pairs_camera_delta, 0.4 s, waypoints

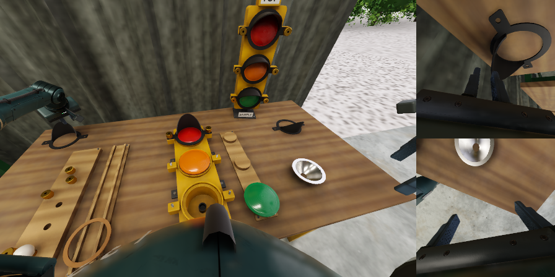R 458 76 331, -1 72 69, 65 -52 55, 110. L -636 -86 637, -49 32 81, -57 58 -58, 22. Base. Head 3 44. Camera 1308, 0 -72 -69

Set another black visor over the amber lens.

R: position x=+5 y=+1 z=+1 rotation rx=+0.0 ry=+0.4 rz=-0.2 | L: position x=+2 y=+28 z=+9 rotation rx=-0.2 ry=+0.7 rz=+1.4 | base forward=+0 left=+0 turn_left=+0.0 | head pan=+0.0 tilt=-0.1
